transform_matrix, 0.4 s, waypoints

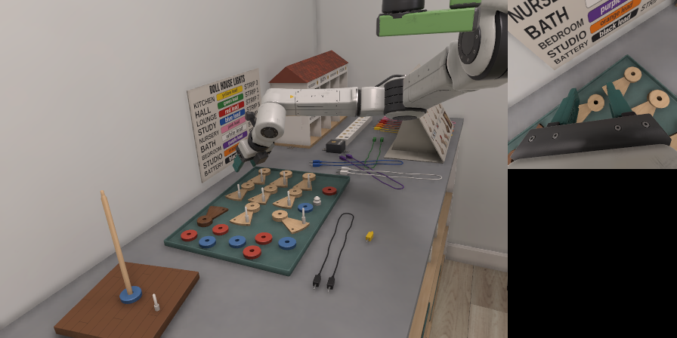R 962 -214 90, 63 -30 -72, -43 -90 0, 52. Base. Camera 351 672 509, 51 -77 -38, -85 -51 -10
matrix: 0.648 -0.427 0.630 0.962 -0.308 -0.904 -0.296 -0.214 0.696 -0.002 -0.718 0.090; gripper: 0.052
base: 0.000 0.000 0.000

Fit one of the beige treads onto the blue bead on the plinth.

matrix: 0.649 -0.424 0.631 0.959 -0.305 -0.905 -0.295 -0.212 0.697 -0.001 -0.717 0.033
